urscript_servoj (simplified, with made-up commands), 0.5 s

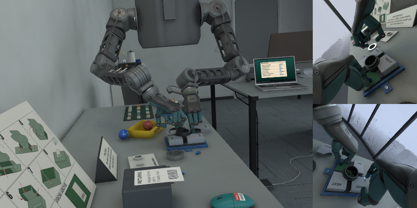R joints 41 19 -44 68 64 -63 -44, 607 -80 73, 0 0 -100, 39 92 0, 18, tips 17 24 106, 17 70 108, 6 44 74, -10 40 66. L joints 26 14 -57 92 -7 -72 58, 526 14 37, 8 5 -100, -100 2 -8, 0, tips 16 -38 124, 17 -55 126, 7 -45 63, -10 -43 56. Torso joints 434. Base. Camera 1637 -175 391, -98 5 -21, 6 99 -8
right: servoj([0.7186, 0.3364, -0.7669, 1.1879, 1.1197, -1.0934, -0.7649])
right: rq_move(208)
right: set_thumb([0.017, 0.024, 0.106])
right: set_index([0.017, 0.070, 0.108])
right: set_middle([0.006, 0.044, 0.074])
right: set_ring([-0.010, 0.040, 0.066])
left: servoj([0.4468, 0.2497, -0.9984, 1.5981, -0.1223, -1.2631, 1.0100])
left: rq_move(255)
left: set_thumb([0.016, -0.038, 0.124])
left: set_index([0.017, -0.055, 0.126])
left: set_middle([0.007, -0.045, 0.063])
left: set_ring([-0.010, -0.043, 0.056])
set_torso([0.434])
set_base([0.000, 0.000, 0.0000])

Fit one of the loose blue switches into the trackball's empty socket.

right: servoj([0.7178, 0.3372, -0.7670, 1.1895, 1.1195, -1.0936, -0.7640])
right: rq_move(206)
left: servoj([0.4409, 0.2489, -1.0012, 1.5888, -0.1286, -1.2523, 1.0154])
left: set_thumb([0.022, -0.076, 0.102])
left: set_index([0.025, -0.017, 0.100])
left: set_ring([-0.010, -0.042, 0.056])
set_base([0.000, 0.000, 0.0001])
